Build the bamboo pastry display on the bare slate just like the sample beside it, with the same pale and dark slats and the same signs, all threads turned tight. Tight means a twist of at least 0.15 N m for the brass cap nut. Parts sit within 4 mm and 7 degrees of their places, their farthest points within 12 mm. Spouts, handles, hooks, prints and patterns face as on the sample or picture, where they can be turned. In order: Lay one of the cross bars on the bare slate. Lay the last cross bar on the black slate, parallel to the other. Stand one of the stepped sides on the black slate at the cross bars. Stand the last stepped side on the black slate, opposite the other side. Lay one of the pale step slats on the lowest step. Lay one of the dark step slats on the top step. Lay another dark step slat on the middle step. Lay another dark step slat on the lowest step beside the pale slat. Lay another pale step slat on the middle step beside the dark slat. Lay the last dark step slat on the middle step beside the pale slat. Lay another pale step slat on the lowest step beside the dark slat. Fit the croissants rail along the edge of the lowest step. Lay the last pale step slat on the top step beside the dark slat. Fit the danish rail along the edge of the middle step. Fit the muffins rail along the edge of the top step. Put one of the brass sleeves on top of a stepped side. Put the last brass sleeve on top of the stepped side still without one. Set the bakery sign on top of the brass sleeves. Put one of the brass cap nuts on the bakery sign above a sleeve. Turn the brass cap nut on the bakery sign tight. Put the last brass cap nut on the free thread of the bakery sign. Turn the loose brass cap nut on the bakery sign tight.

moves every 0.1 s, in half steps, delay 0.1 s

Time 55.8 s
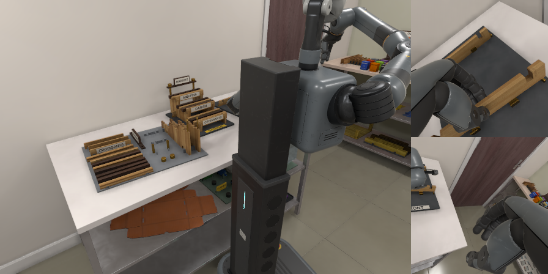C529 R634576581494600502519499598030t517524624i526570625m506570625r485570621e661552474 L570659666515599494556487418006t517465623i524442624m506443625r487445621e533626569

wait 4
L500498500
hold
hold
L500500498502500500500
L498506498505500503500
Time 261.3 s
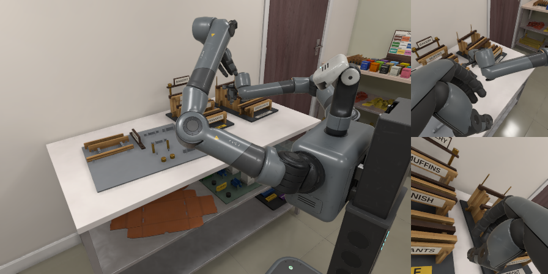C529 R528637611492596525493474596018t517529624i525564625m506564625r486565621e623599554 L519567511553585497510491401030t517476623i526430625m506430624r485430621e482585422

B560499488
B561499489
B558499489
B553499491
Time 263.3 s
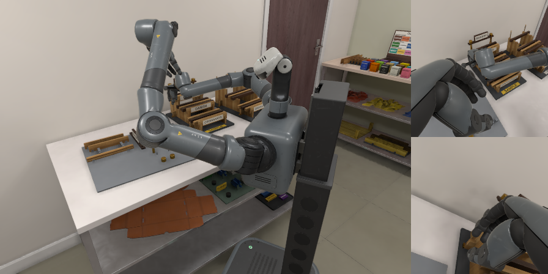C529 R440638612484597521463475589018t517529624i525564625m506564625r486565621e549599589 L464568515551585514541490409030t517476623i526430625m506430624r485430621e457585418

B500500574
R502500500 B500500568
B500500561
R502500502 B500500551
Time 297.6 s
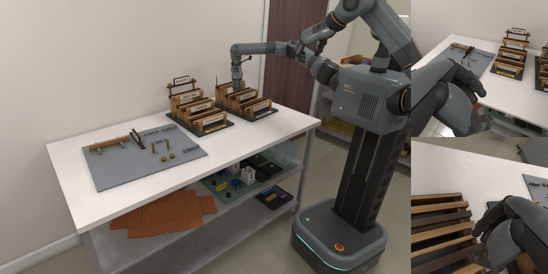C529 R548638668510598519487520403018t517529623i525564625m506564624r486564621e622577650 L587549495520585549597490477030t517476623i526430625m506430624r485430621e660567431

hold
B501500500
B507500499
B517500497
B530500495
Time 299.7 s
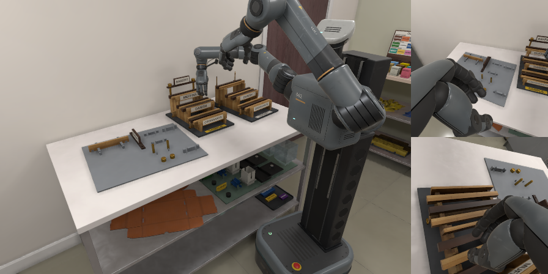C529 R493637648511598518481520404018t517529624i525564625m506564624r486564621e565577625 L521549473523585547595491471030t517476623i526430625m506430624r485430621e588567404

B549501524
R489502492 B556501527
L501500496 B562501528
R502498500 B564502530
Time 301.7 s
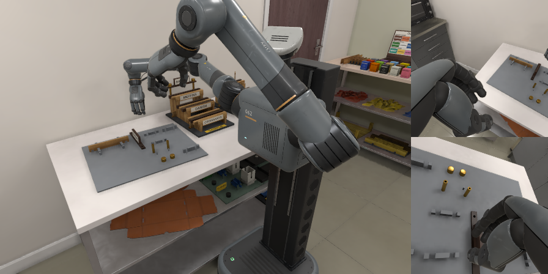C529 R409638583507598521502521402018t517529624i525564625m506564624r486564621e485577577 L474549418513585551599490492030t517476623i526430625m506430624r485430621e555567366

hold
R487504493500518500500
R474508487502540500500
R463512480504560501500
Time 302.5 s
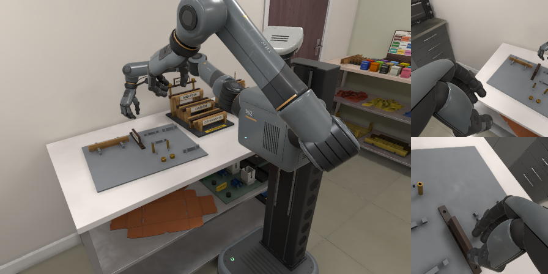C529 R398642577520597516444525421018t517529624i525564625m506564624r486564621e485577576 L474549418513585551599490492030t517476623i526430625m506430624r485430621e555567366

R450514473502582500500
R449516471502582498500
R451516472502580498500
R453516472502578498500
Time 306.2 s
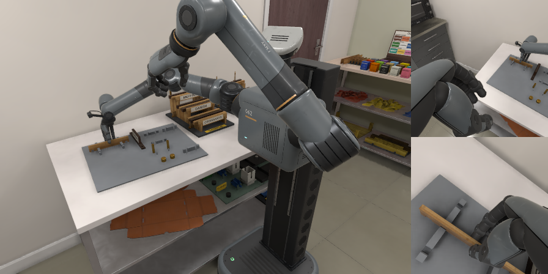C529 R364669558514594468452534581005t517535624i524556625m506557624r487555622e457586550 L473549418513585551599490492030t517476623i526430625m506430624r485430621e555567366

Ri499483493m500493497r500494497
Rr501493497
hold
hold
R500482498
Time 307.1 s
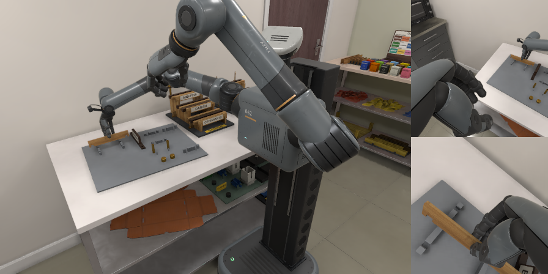C529 R366659560517594470443534575002t517537623i524557626m506556624r487554621e460583554 L473550418513585552599490492030t517476623i526430625m506430624r485430621e556567366

R543420541504428503500
R543432541502426502500
R539448539502430502500
R527478526502450502500
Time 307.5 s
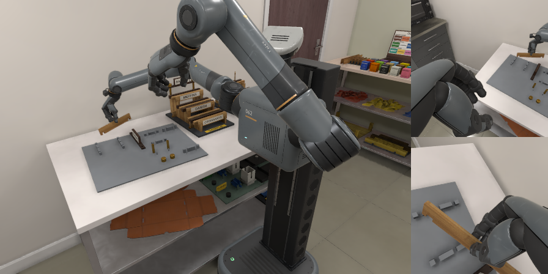C529 R375643568527595483413532537002t517537623i524557626m506556624r487554621e472577567 L474549418513585551599490492030t517476623i526430625m506430624r485430621e556567366

R517504516502470500500
R507510506500486500500
R502506502
hold
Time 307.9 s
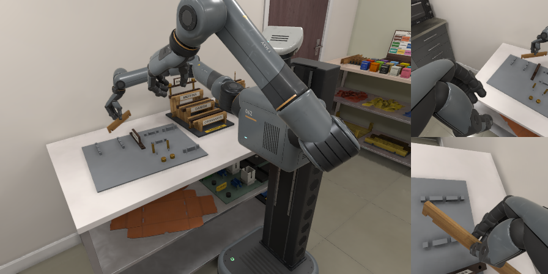C529 R378643572529595489407530519002t517537623i524557626m506556624r487554621e477576571 L473549418513585551599490492030t517476623i526430625m506430624r485430621e555567366

Rt503523490
hold
R500490500e498490498 L500490500e500490500
R500474500e498474498 L500474500e500474500
R500456498e500462500 L502458500e498460502
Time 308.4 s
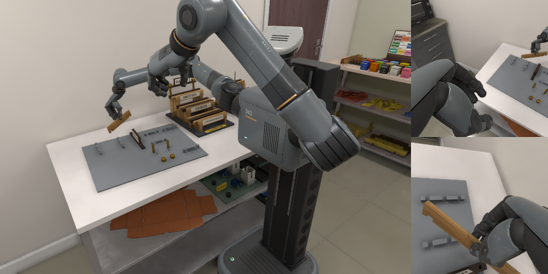C529 R378643572529595489407531519002t517537623i524557626m506556624r487554621e477576571 L473549418513585552599490492030t517476623i526430625m506430624r485430621e555566366

R502448500e500458500 L502448500e497454504
R502448500e500458500 L502448500e497454504
R500456500e500460500 L500458500e500460500
R500462500e498460500 L500464498e500462498
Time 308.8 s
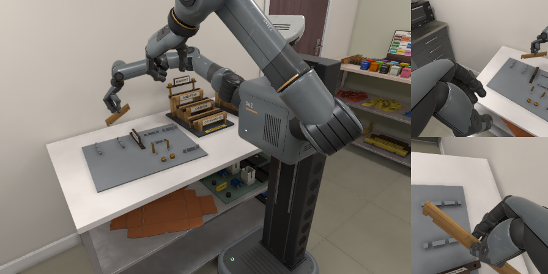C529 R378632572529595489407530519002t517537623i524557626m506556624r487554621e477567571 L474538418513585551599490492030t517476623i526430625m506430624r485430621e555557367

R500466500e498460500 L500466498e503464496
R500476498e496464497 L500476500e505470495
Re498482500
R500498500500500500500
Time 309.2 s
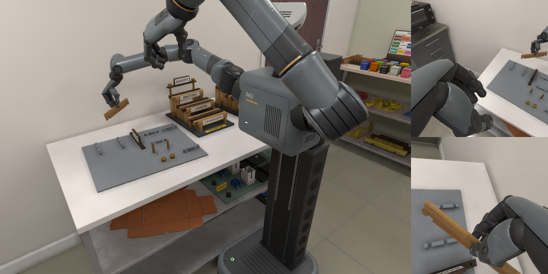C529 R378625572529595489407531519002t517537623i524557626m506556624r487554621e477559570 L474531418513585551599490492030t517476623i526430625m506430624r485430621e555549366

hold
hold
hold
B499500500
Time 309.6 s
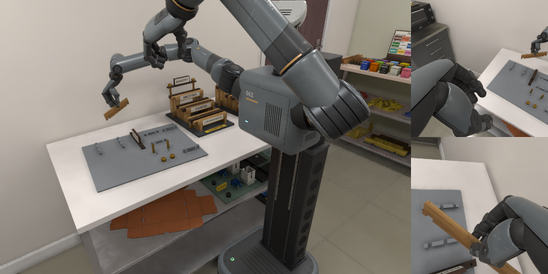C529 R378625572529595489407531519002t517537623i524557626m506556624r487554621e477558570 L473531418513585551599490492030t517476623i526430625m506430624r485430621e555549366

L502500498 B494500500
B487500500
Rt503522491i498481492 B479500500
B471500499
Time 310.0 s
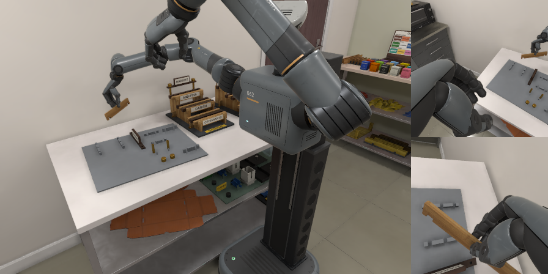C529 R379626572529595489407531519002t517537623i524557626m506556624r487554621e479558572 L474532418513585552599490492030t517476623i526430625m506430624r485430621e558549367

B464500498
B458500498
B453500498
B447500499
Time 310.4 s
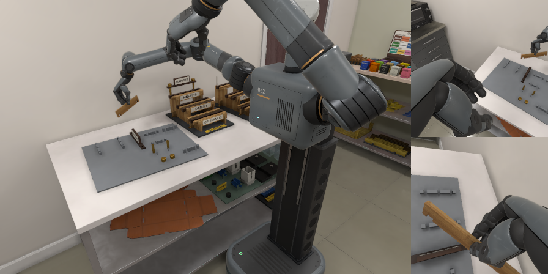C529 R392625581529595489407531519002t517537623i524557626m506556624r487553621e491558580 L488532428513585552599490492030t517476623i526430625m506430624r485430621e570549376

B442500499
B438500500
B434500500
B432500500
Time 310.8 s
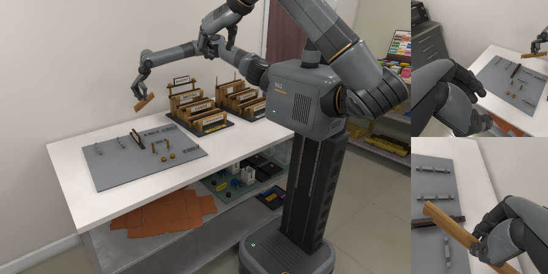C529 R412625596529595489407531519002t517537623i524557626m506556624r487553621e511558595 L508532442513585552599490492030t517476623i526430625m506430624r485430621e590549390

B430500500
B428500500
B427500500
B428500500
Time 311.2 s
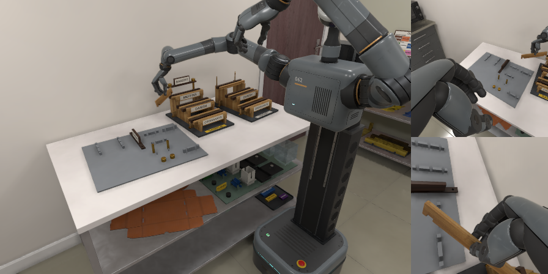C529 R437625613529595489407531519002t517537623i524557626m506556624r487553621e536558612 L532532459513585552599490492030t517476623i526430625m506430624r485430621e615549407

B428500500
B430500500
B433500500
B436500501
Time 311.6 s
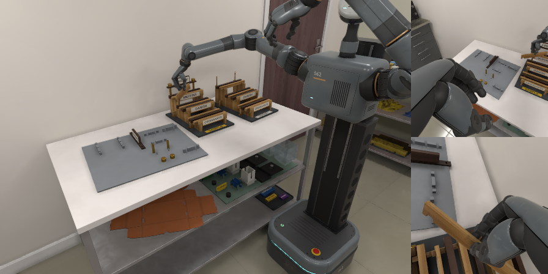C529 R463625631529595489407531519002t517537623i524557626m506556624r487553621e561558630 L558531477513585551599490492030t517476623i526430625m506430624r485430621e640549425

B441500501
B446500500
B451500500
B457500500
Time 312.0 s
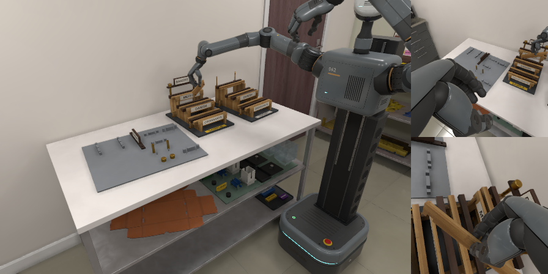C529 R484625646529595489407531519002t517537623i524557626m506556624r487553621e582558645 L580531492512585551599490492030t517476623i526430625m506430624r485430621e661549440

B463500500
B469500500
B476500500
Rt502521491 B484500500
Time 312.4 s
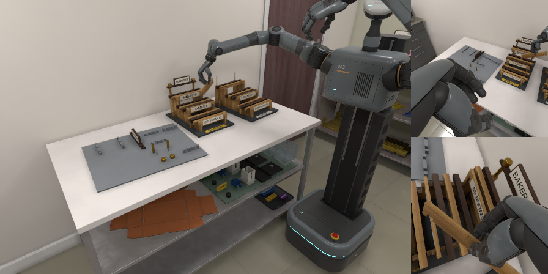C529 R498625656529595489407531519002t517537623i524557626m506556624r487553621e596558654 L593531502512585551599490492030t517476623i526430625m506430624r485430621e675549450

B492500500
hold
hold
hold
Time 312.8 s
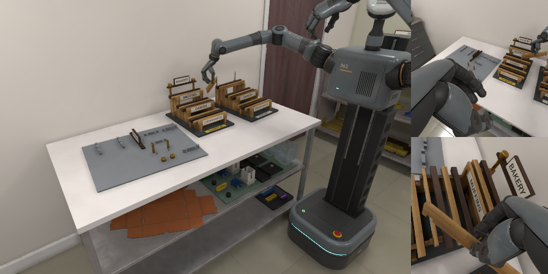C529 R502625658529595489407531519002t517537623i524556625m506555624r487553621e600558657 L597531505512585551599490492030t517476623i526430625m506430624r485430621e678549452

hold
hold
hold
hold
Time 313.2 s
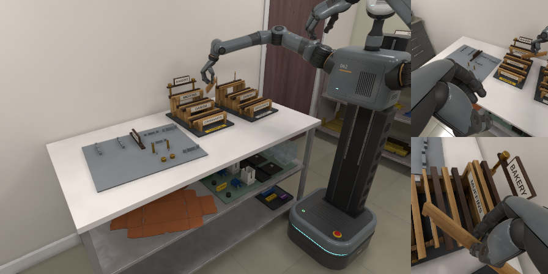C529 R501625658529595489407531519002t517537623i524556625m506555624r487553621e599558657 L597531504513585551599490492030t517476623i526430625m506430624r485430621e678549452

hold
hold
hold
R512498511500482502500
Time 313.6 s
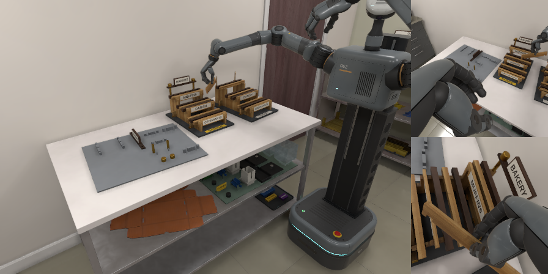C529 R501625658529595489407531519002t517537623i524556625m506555624r487553621e599558657 L596532504513585552599490492030t517476623i526430625m506430624r485430621e679549452

R522498521502462502500
R533500529502444502500
R541500537500430502500
R546500542500422502500
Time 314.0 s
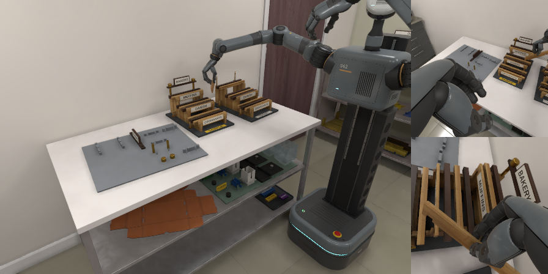C529 R505625662529596497405529495002t517537623i524556625m506555624r487553621e603559659 L597531504513585552599490492030t517476623i526430625m506430624r485430621e679549452

R546498542499420504500
R546498542497420504500
R546500542498422502500
R547502540498422500500
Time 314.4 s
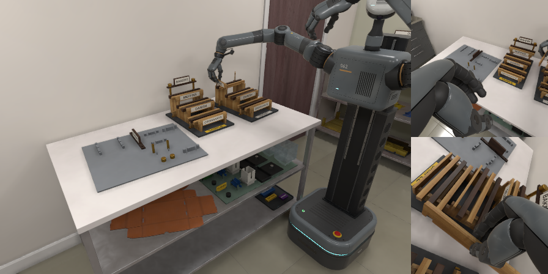C529 R515625671524597511423525442002t517537623i524556625m506555624r487553621e605559661 L597531504513585552599490492030t517476623i526430625m506430624r485430621e679549452

R547502540498420500500
R547500540498420500500
R548500543496420497500
R548500543496420497500
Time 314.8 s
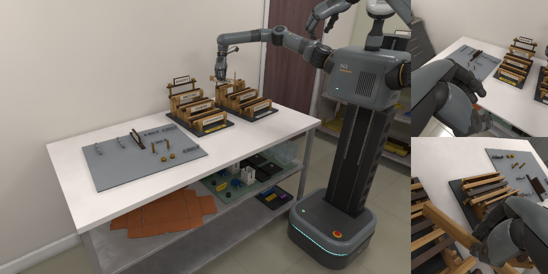C529 R523625679514597519461523411002t517537623i524556625m506555624r487553621e601559658 L596531504513585551599490492030t517476623i526430625m506430624r485430621e679549452

R546502542496420497500
R548506543497420495500
R548510543499422496500
R546520542499424496500t501521492r500494497
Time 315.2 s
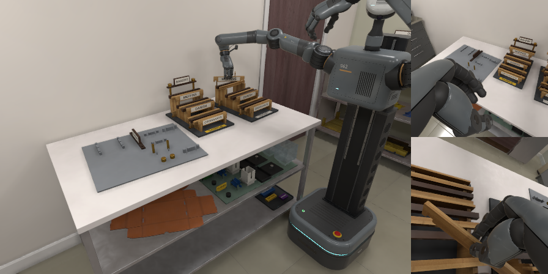C529 R534625690500598520524519405002t517537623i524556625m506555624r487553621e594563653 L596531504513585551599490492030t517476623i526430625m506430624r485430621e679549452

R543528539499430494500
R529534526499450496500
R514532513500474498500
R505520505500490498500
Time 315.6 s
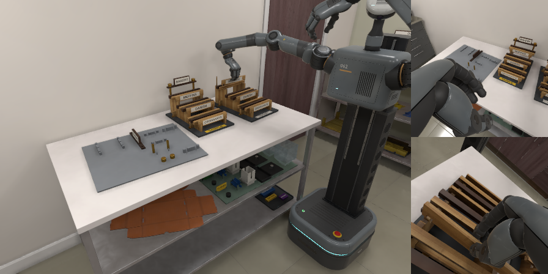C529 R542630697494598517564517425002t517537623i524556625m506555624r487553621e594565654 L597531504513585551599490492030t517476623i526430625m506430624r485430621e679549452

hold
hold
hold
R506502499500500498500
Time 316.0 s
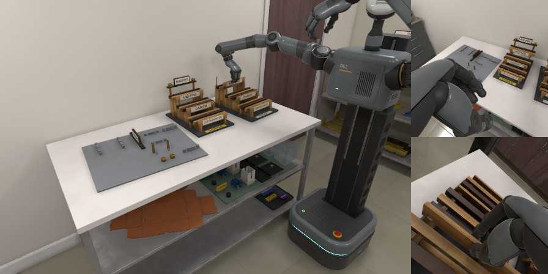C529 R542634698494599516569516430002t517536623i524556625m506555624r487553621e593566654 L596532504513585551599490492030t517476623i526430625m506430624r485430621e679549452

R511504498499500496500
R509504498
hold
hold
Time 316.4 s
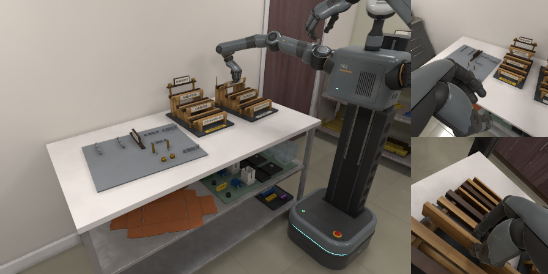C529 R544634698495599515569514430002t517536623i524556625m506555624r487553621e594565654 L596531504513585551599490492030t517476623i526430625m506430624r485430621e679549452

hold
R500506500
R500514500
R500518500
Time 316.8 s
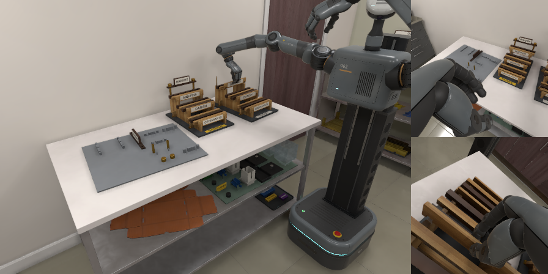C529 R544635698495599515569514429002t517536623i524556625m506555624r487553621e594566654 L597531504513585551599490492030t517476623i526430625m506430624r485430621e679549452

R502518500
R502518500
R500516500
Rt502522492r500496498
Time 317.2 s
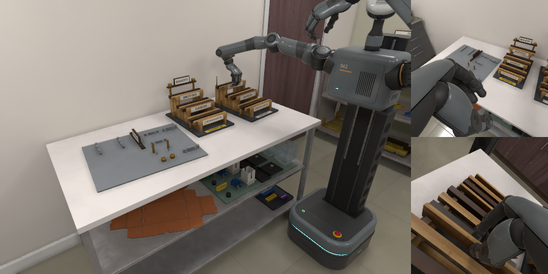C529 R544639698495599515569514429002t517536623i524556625m506555623r487552621e593567654 L596531504513585551599490492030t517476623i526430625m506430624r485430621e679549452

hold
hold
R502500498t502517494i499486494m500497498r500497499
Rt501506498i500495498m500499499r500499500
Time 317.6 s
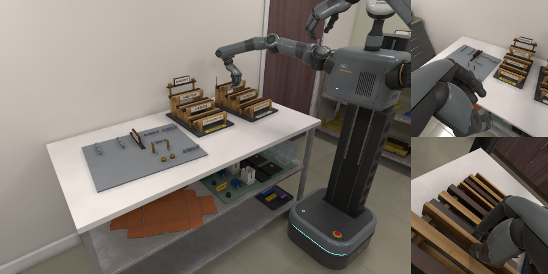C529 R544640698495599515569514429002t517536623i524556625m506555623r487553621e592568653 L596531504513585551599490492030t517476623i526430625m506430624r485430621e679549452

Rt500499500i500501500m500501500r500501500
Rt500499500i500501500m500501500r500501500
Rt500499500i500502500m500502500r500502500
R500498500t500499500i500502500m500503500r500503500
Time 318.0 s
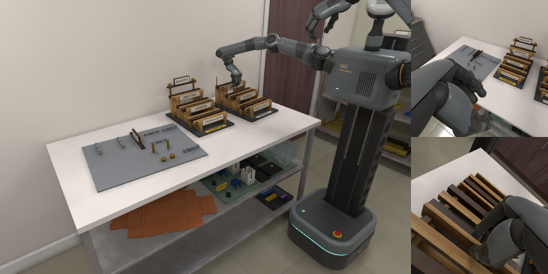C529 R544640697495599515569514429006t517534624i524557626m506556623r487554621e592568653 L596531504513585551599490492030t517476623i526430625m506430624r485430621e679549452

Rm500502500
R500500500t500499499
R500498500
R500488498
R501474496500502502500t500497500i500503500m500502500r500503500
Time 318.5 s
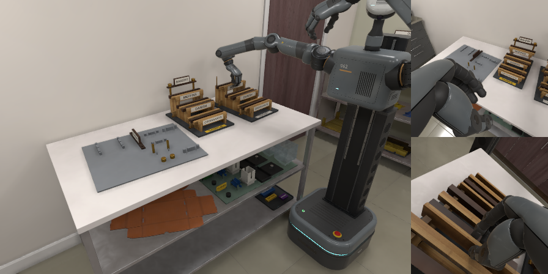C529 R544640698495599515569514429009t517533623i525559626m506558623r487556621e592568653 L596531504513585551599490492030t517476623i526430625m506430624r485430621e679549452

R497462483500510502500t500493501i501509500m500508501r499509500
R491454463500522500500t500495501i501508499r499509500
R480460429498540500500m500506501r499507500
R472472396494558499500
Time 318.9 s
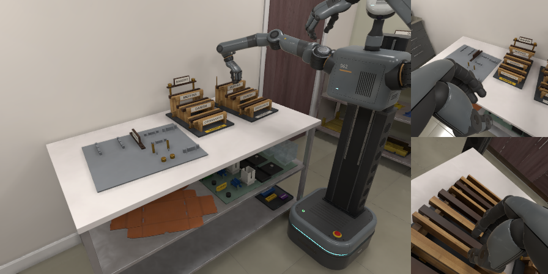C529 R544634695496599516566515426018t517529623i525564625m506563624r486562621e597563656 L596531504513585551599490492030t517476623i526430625m506430624r485430621e679549452

R467486381494566501500
R466494377493570503500r500501500
R466498377493570503500i500499500
R468500377493570503500
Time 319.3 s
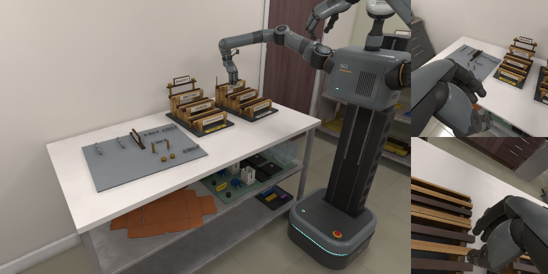C529 R537629670503599513524512404024t517527624i525567625m506566625r486567621e607558662 L596532504513585552599490492030t517476623i526430625m506430624r485430621e679549452

R468502377493570505500
R466504375493570505500
R466504377493570505500
R468504379493570507500
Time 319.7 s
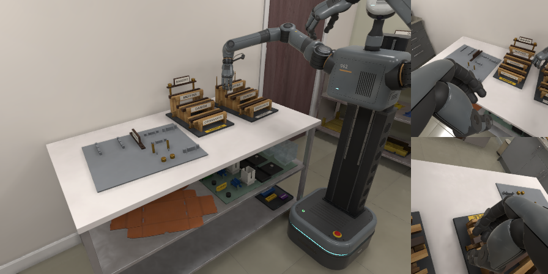C529 R531629647507599509479510403023t517527624i525566624m506566625r486567621e614556665 L597531504513585551599490492030t517476623i526430625m506430624r485430621e679549452

R472504386494564507500
R475504393494558507500
R476504399495554505500
R479506404495550505500
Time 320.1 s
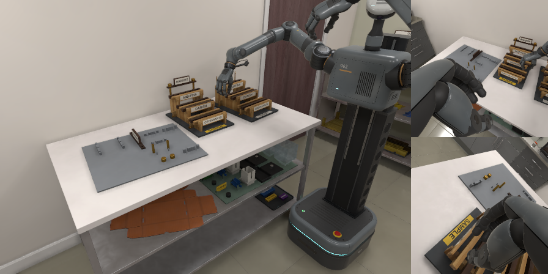C529 R524630619506600502431506428023t517527624i525566624m506566625r486567621e616554665 L597531504513585551599490492030t517476623i526430625m506430624r485430621e679549452

R480506406497548504500
R481506404497550504500
R478508399497554504500
R477508401497554505500
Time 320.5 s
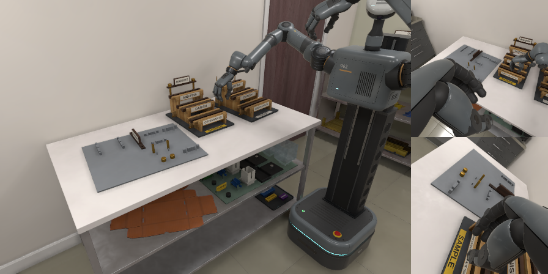C529 R519631599504600499409504459023t517527624i525566624m506566625r486567621e608555661 L597531504513585551599490492030t517476623i526430625m506430624r485430621e679549452

R475504405499554506500
R477502414499550504500
R483502435499536504500
R490502459500524502500
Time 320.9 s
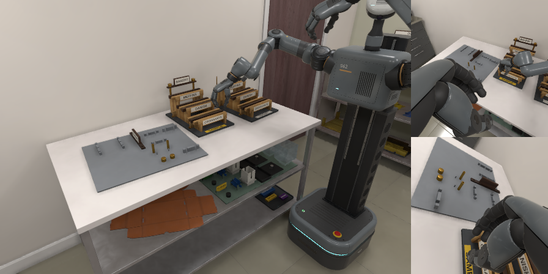C529 R513632579501600499400501496023t517527624i525566624m506566625r486567621e593564652 L596531504513585551599490492030t517476623i526430625m506430624r485430621e679549452

R498500481
R501500496
hold
hold
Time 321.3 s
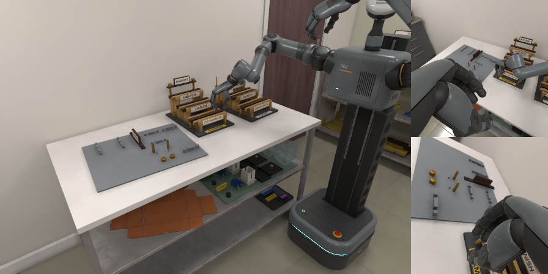C529 R512632574499600499400499507023t517527624i525566624m506566625r486567621e588567648 L597531504513585551599490492030t517476623i526430625m506430624r485430621e679549452

hold
hold
B504500502
B512500506
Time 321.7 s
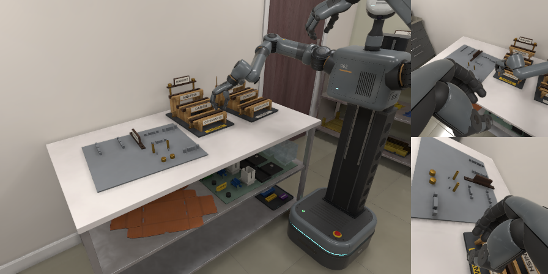C529 R512632574499600499400500507023t517527624i525566624m506566625r486567621e588567648 L596532504513585552599490492030t517476623i526430625m506430624r485430621e679549452

B523500512
B535501518
B545501523
R496504491 B552501526
